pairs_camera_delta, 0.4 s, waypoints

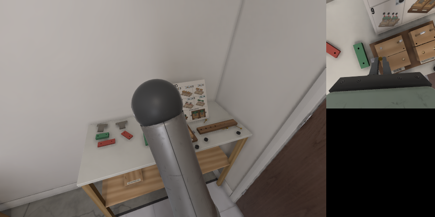R -24 140 804, -2 57 82, 100 -2 3, 11. Base. Camera 677, 0 -81 -59

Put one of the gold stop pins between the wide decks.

position x=+0 y=+8 z=+5 rotation rx=-0.6 ry=-0.1 rz=-0.1 grip=-11
